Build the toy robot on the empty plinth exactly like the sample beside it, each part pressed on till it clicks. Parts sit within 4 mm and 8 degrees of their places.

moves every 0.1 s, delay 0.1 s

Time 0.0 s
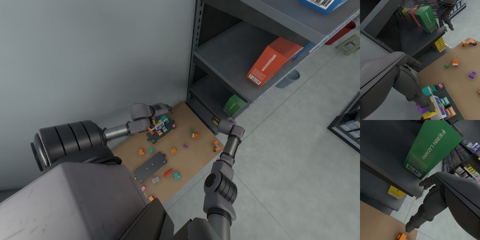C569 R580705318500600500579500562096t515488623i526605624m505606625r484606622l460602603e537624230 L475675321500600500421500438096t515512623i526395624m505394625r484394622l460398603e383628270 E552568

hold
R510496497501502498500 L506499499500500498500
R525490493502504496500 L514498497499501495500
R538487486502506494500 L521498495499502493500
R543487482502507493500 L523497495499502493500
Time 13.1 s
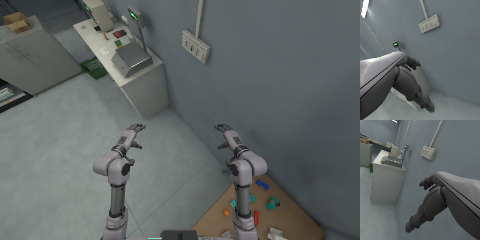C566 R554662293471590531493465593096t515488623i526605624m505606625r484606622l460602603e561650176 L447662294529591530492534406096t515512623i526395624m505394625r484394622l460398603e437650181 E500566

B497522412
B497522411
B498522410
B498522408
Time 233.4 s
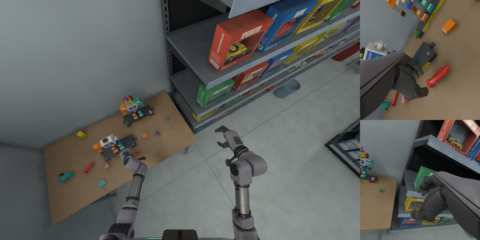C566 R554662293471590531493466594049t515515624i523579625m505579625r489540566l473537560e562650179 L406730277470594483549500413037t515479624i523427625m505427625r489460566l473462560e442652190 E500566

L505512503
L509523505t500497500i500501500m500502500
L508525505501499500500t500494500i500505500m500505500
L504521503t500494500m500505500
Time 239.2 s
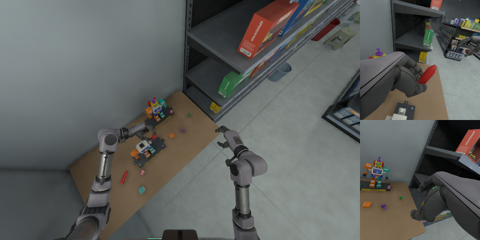C566 R554662293471590531493465594049t515515624i523579625m505579625r489540566l473537560e566650179 L461666295566569469456502410017t515469624i522437625m505438625r488457555l472459551e419648208 E500566

B495550483
B496541486
B497532489
B498523492
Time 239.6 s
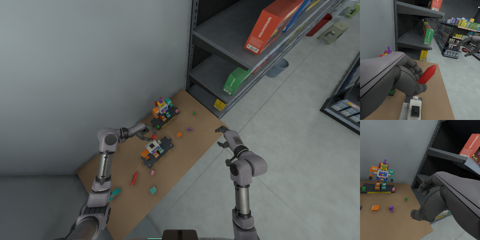C566 R554662293471590531493466594049t515515624i523579625m505579625r489540566l473537560e562650179 L461666295566569469456502410017t515469624i522437625m505438625r488457555l472459551e416648208 E500566

B498514495
hold
hold
hold
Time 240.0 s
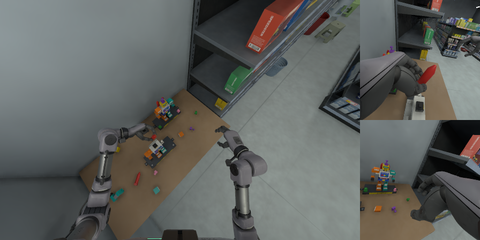C566 R554662293471590531493466594049t515515624i523579625m505579625r489540566l473537560e562650179 L462666295566569470456502410017t515469624i522437625m505438625r488457555l472459551e416648208 E500566

hold
hold
hold
L488520499494509493500
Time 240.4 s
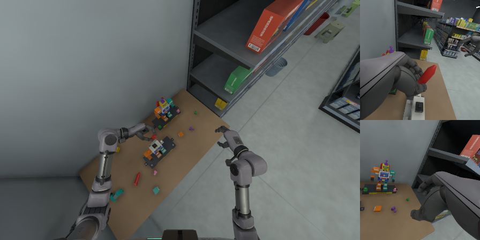C566 R554662293471590531493466594049t515515624i523579625m505579625r489540566l473537560e562650179 L462666295566569470456502410017t515469624i522437625m505438625r488457555l472459551e416648208 E500566

L477537499488516486500
L474536500488516485500
L481527500491512488500t500488497i500506499m500506498
L485526499492511490500t500486496i500507498m500507497
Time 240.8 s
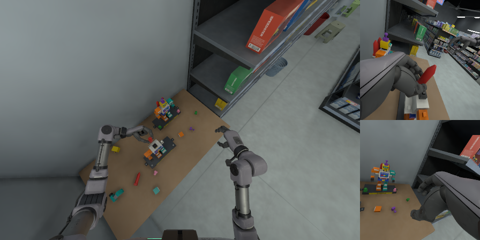C566 R554662293471590531493465594049t515515624i523579625m505579625r489540566l473537560e562650178 L454678294568552448440499420017t515469624i522437625m505438625r488457555l472459551e412646218 E500566

L486524499492510492500
L490520499494508494500t501486496
L495518498496505496500t502486496
L497518498498503497500
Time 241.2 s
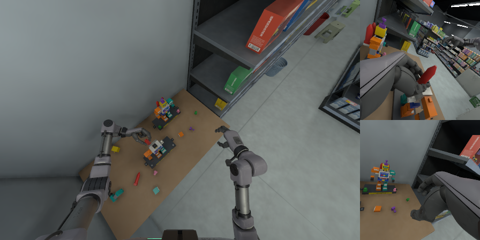C566 R554662293471590531493465594049t515515624i523579625m505579625r489540566l473537560e562650178 L449687293566537435430500428016t514469624i522437625m505438625r488457555l472459551e415642234 E500566

L497518498498503498500
L498514499
L500510499499501500500
L501507499t501490497i500504498m500505498
